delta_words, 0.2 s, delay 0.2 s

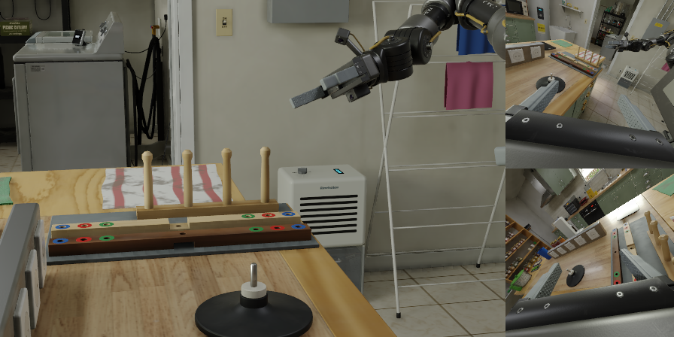R 110 208 1425, -81 25 -53, -41 41 81, 110. L 333 190 869, -52 24 82, 84 -4 54, 110. Camera 1389, 0 24 97, 100 0 0

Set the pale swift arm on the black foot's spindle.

R right 7 down 18 away 51 tipnear 1 cw 1 tipleft 14 close 52 L away 1
